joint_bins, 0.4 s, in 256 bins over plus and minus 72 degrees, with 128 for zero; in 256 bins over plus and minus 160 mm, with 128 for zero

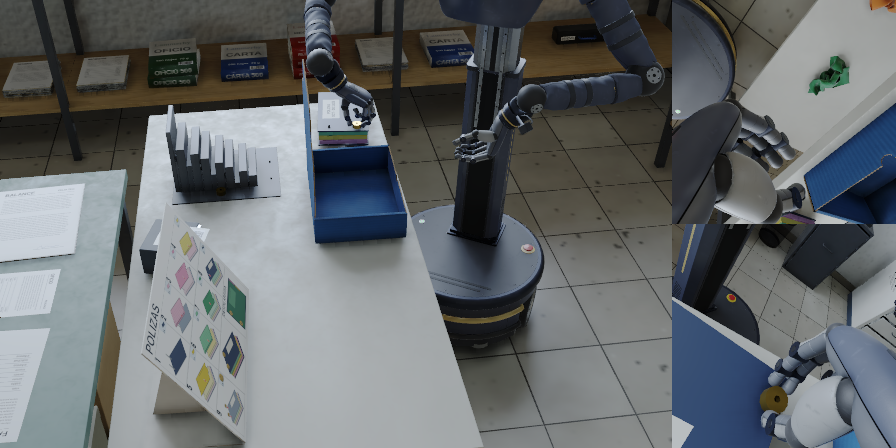R joints -2 57 -23 107 87 -81 -95, 298 -284 870, 0 -1 -100, -44 90 -1, 22, tips 15 25 125, 24 62 126, 6 62 126, -10 41 66, -21 39 60. L joints 8 42 -47 118 49 -52 157, 389 42 916, 33 -92 -21, 7 -20 98, 24, tips 15 -28 124, 21 -66 125, 4 -66 125, -12 -67 122, -28 -69 109. Torso joints 822. Base. Camera 2092 494 2046, -71 -34 -62, -42 91 -2

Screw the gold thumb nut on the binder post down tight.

99 131 150 138 124 161 164 11 129 134 127 128 125 127 128 125 127 128 128 125 129 128 125 128 128 128 128 128 128 128 64 128 128 128 128 128 128 128 128 128 128 128 128 128 128 128 127 128 128 128
